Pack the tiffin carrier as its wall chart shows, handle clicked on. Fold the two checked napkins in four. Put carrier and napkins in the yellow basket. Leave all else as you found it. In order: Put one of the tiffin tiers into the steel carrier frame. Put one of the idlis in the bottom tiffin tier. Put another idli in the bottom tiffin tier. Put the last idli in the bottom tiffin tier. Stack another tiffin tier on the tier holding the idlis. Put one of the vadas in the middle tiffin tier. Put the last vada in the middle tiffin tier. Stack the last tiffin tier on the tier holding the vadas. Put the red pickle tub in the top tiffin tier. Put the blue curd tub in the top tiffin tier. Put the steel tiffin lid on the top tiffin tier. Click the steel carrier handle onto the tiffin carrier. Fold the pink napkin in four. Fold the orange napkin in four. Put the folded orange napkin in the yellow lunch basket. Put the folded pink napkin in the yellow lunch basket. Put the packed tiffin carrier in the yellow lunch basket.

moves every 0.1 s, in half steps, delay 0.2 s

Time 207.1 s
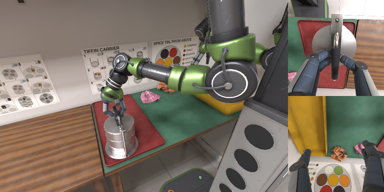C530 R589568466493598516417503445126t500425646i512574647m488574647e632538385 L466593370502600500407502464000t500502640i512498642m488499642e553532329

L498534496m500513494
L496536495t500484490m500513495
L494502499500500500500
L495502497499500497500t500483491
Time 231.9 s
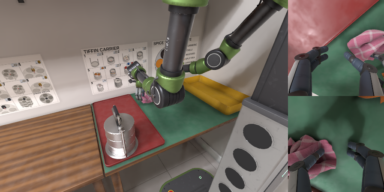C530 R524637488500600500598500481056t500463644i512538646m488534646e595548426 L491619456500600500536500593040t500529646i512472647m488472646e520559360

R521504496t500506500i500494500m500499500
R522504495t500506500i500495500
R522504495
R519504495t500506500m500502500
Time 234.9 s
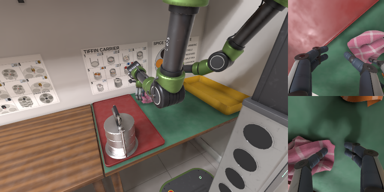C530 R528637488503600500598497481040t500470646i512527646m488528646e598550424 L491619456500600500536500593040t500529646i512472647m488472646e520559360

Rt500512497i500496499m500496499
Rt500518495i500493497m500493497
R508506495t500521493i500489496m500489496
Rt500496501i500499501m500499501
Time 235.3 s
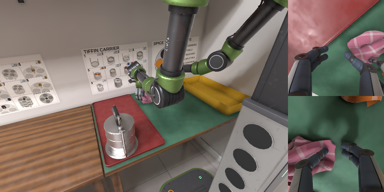C530 R528637488504600499598496481028t500474645i512520646m488520646e597549424 L491619456500600500536500593040t500529646i512472647m488472646e520559360

Rt500497502i500501501m500501501
Rt500501501i500497500m500497500
Rt500509497i500491497m500491497
Rt500510497i500491497m500491497
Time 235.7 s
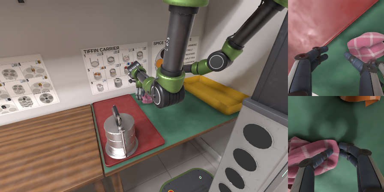C530 R529638487506600499598494481013t500485643i512515645m488516645e597549424 L491619456500600500536500593040t500529646i512472647m488472646e520559360

Rt500508497i500493498m500493498
Rt500502500i500497500m500497500
Rt500497503i500501502m500501502
Rt500496503i500502502m500502502
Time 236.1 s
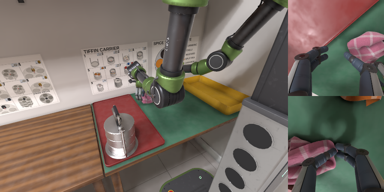C530 R529638487506600499598494481000t500493640i512506643m488507643e597549424 L491619456500600500536500593040t500529646i512472647m488472646e520559360

Rt500495503i500503502m500503502
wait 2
Rt500497502
Rt500503500i500496499m500496499
Rt500509496i500490496m500490496
Rt500514493i500486494m500487494
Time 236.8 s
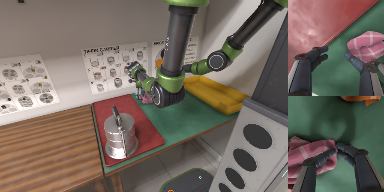C530 R529638487506600499598494481001t500491643i512509645m488510645e597549424 L491619456500600500536500593040t500529646i512472647m488472646e520559360

Rt500513493i500488495m500488495
hold
hold
hold
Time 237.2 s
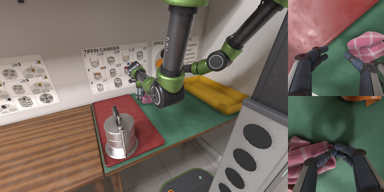C530 R529638487506600499598494481000t500495641i512504644m488504643e597549425 L491619456500600500536500593040t500529646i512472647m488472646e520559360

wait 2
R504494498
R505488499
R511480497
R515476498
R521478496501504503500
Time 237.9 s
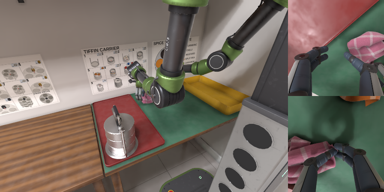C530 R529637487506600499598494481000t500495641i512504644m488504643e598550424 L491619456500600500536500593040t500529646i512472647m488472646e520559360

R525482497501508505500
R528484496502510508500
R530488497502512508500
R525490497501510505500
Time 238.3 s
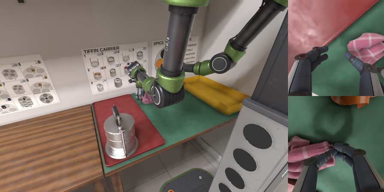C530 R532634487505600499598495479000t500495641i512504644m488503643e601552421 L491619456500600500536500593040t500529646i512472647m488472646e520559360

R520492498500508504500
R511494497501504503500
hold
R503498499
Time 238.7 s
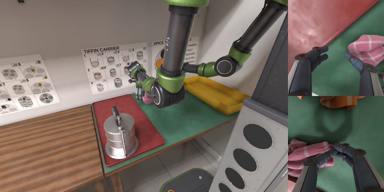C530 R536632487501600500596499473000t500495641i512504644m488503643e606554417 L491619456500600500536500593040t500529646i512472647m488472646e520559360

hold
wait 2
R514490497
R527480493
R546468490
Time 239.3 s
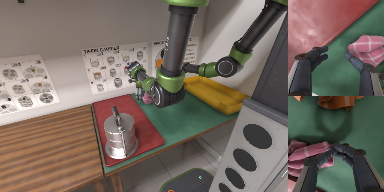C530 R537632487500600500596500473000t500495641i512504644m488503643e607555417 L491619456500600500536500593040t500529646i512472647m488472646e520559360

R557460488
R563456485
R566454484
R565454481
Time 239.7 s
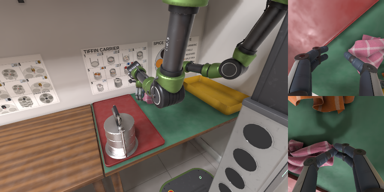C530 R542628486500600500596500473000t500495641i512504644m488503643e611557413 L491619456500600500536500593040t500529646i512472647m488472646e520559360

R566456477
R565460470
R566464465
R563468459
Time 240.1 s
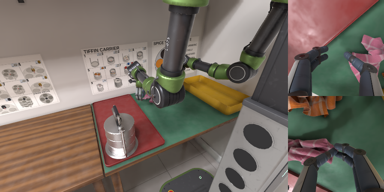C530 R553620483500600500596500473000t500495641i512504644m488503643e618559406 L491619456500600500536500593040t500529646i512472647m488472646e520559360

R563470454
R561472450
R558472451
R548478459
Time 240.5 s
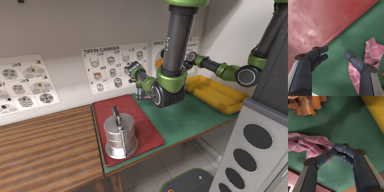C530 R564615477500600500596500473000t500495641i512504644m488503643e624560397 L491619456500600500536500593040t500529646i512472647m488472646e520559360

R537484471
R522490483
R511496490
hold
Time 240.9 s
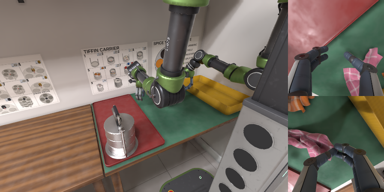C530 R572611470500600500596500473000t500495641i512504644m488503643e629561388 L491619456500600500536500593040t500529646i512472647m488472646e520559360

hold
hold
hold
L521502501500504500500t500499500i500501500
L542506504500508500500t500494498i500505499m500504499
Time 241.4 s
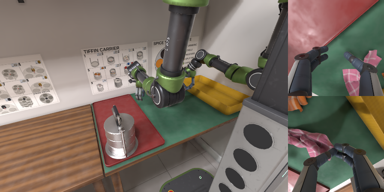C530 R573611469500600500596500473000t500495641i512504644m488503643e629560387 L491619456500600500536500593040t500529646i512472647m488472646e520559361

L569512507500512500500t500498500i500502500m500502500
R501498498 L585516510500514500500t500493498i500505499m500505499
L599518511500516500500t500502501i500499501m500500501
L602518513500518500500
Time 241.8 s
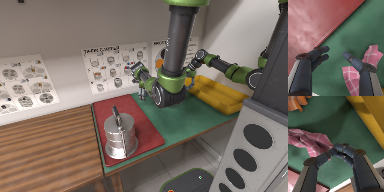C530 R573611469500600500596500473000t500495641i512504644m488503643e629560387 L498620457500600499540500592034t500526645i512475646m488475646e521559360

L603520511500518500500i500498500m500498501
L601520510500518500500
L600520512500518500500
L600522512500516500500
